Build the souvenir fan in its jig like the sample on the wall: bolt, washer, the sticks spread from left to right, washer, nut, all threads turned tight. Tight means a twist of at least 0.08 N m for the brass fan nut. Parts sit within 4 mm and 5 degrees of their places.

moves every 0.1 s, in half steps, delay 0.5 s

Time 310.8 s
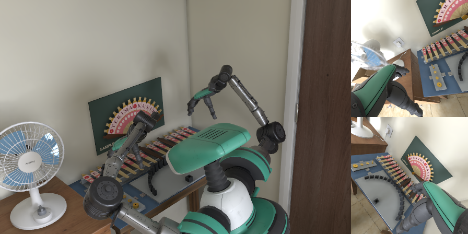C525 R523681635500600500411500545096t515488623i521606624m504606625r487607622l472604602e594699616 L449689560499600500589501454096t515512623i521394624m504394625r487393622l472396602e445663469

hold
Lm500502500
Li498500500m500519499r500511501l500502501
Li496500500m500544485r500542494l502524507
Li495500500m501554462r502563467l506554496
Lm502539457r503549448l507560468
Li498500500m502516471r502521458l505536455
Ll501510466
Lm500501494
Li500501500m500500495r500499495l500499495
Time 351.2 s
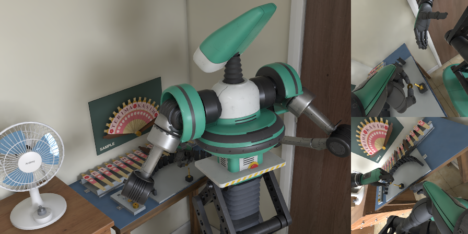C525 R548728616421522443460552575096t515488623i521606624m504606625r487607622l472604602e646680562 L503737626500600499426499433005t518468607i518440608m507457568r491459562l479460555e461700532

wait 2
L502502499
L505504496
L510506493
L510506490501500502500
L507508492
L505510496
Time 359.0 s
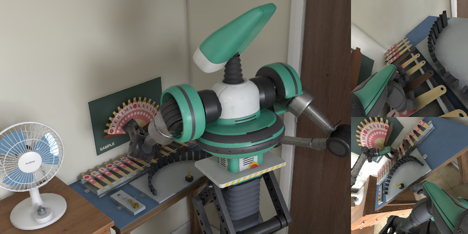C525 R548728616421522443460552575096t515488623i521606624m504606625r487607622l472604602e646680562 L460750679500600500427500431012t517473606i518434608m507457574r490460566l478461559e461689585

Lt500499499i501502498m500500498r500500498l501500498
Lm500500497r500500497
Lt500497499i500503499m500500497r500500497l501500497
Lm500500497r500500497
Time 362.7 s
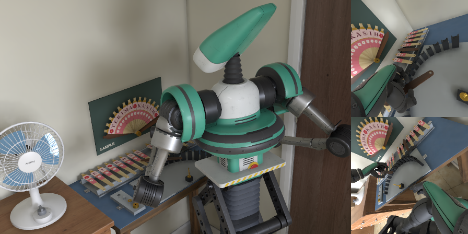C525 R548728616421522443460552575096t515488623i521606624m504606625r487607622l472604602e646680562 L480735635500600501513501401009t518471607i518437608m507457569r490459561l479460555e472704528

L518510461498476501500
L512510476498486501500
L506508488498494501500
hold
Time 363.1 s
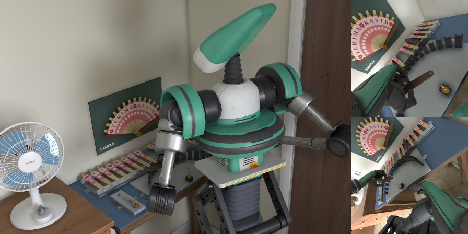C525 R548728616421522443460552575096t515488623i521606624m504606625r487607622l472604602e646680562 L485735623500600501540500408009t518471607i518437608m507457569r490459561l479460555e484703516

hold
hold
hold
hold
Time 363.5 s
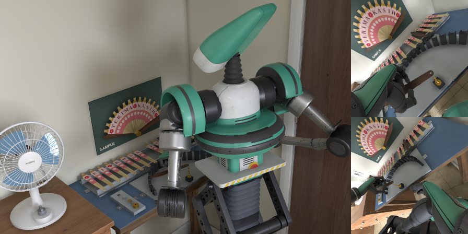C525 R548728616421522443460552575096t515488623i521606624m504606625r487607622l472604602e646680562 L488737617500600500551500414009t518471607i518437608m507457569r490459561l479460555e490702511

L500502500
L500502500500498500500
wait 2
L502502496502500499500
L505504494502500496500
L505506491502500496500
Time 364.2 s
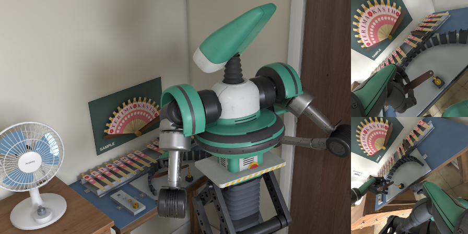C525 R548728616421522443460552575096t515488623i521606624m504606625r487607622l472604602e646680562 L488737617500600500552500414009t518471607i518437608m507457569r490459561l479460555e490702511

L504508489502500496500
L504510492
L502512496502500499500
L502512499
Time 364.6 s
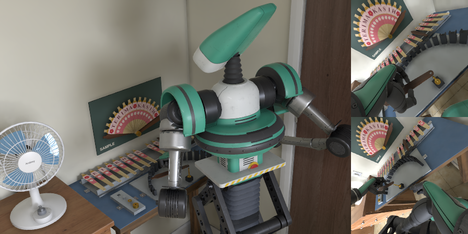C525 R548728616421522443460552575096t515488623i521606624m504606625r487607622l472604602e646680562 L488738616501600501552500414009t518471607i518437608m507457569r490459561l479460555e490701510

L500508500
hold
L500502500
hold
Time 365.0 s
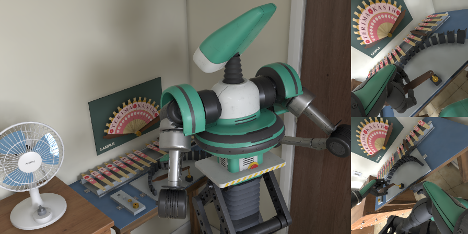C525 R548728616421522443460552575096t515488623i521606624m504606625r487607622l472604602e646680562 L489740615503600502552500414009t518471607i518437608m507457569r490459561l479460555e491700508

hold
L500508500
L500516500
L500528500
L500534500502500499500
L500534500
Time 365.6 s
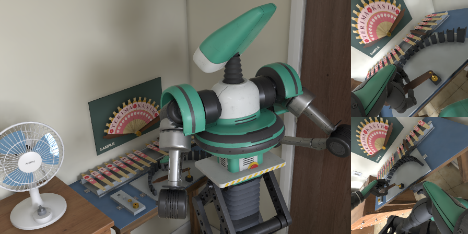C525 R548728616421522443460552575096t515488623i521606624m504606625r487607622l472604602e646680562 L489741615503600502552500414009t518471607i518437608m507457569r490459561l479460555e491699507

L500530500
L500522500
L500512500t500499499i500503499m500500499
Li500501500m500500499
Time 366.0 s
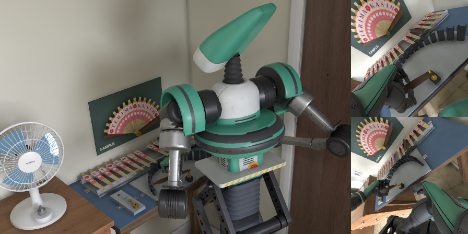C525 R548728616421522443460552575096t515488623i521606624m504606625r487607622l472604602e646680562 L489746615503600502552500414009t518471607i518437608m507457569r490459561l479460555e491699507

L500502500t500501500i500499500m500500501
Lt500502500m500500501
Lt500503500i500498499
Lt499505500i499494500m500500501r500500501l500500501
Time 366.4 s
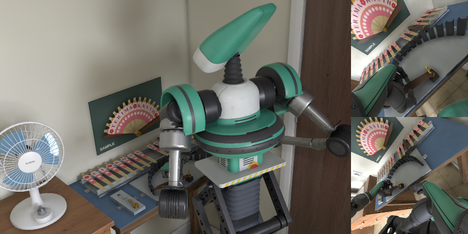C525 R548728616421522443460552575096t515488623i521606624m504606625r487607622l472604602e646680562 L489750615503600503552500414009t518471607i518437608m507457569r490459561l479460555e491699507

Li499494500m500500503r500500502l500500502
Lm500500504r500501503
Lr500501503l500500502
Lr500500502
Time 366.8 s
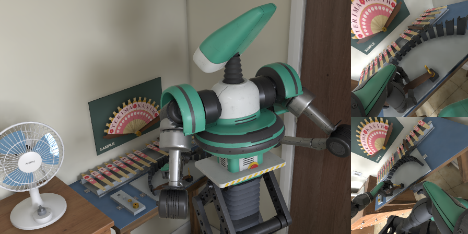C525 R548728616421522443460552575096t515488623i521606624m504606625r487607622l472604602e646680562 L489750615503600503552500414011t518473606i518436608m507457569r490459561l479460555e491699507

Lm500500501r500500502l500500501
Ll500500501
hold
L500498500l501501501
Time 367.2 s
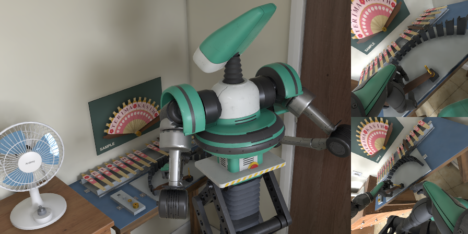C525 R548728616421522443460552575096t515488623i521606624m504606625r487607622l472604602e646680562 L489750615503600503552500414018t517476606i517430608m507457573r490460563l478460557e491699507

L500492500
L500484500
L500468500
L497454500
L494446502500504500500
L486448505500508500500
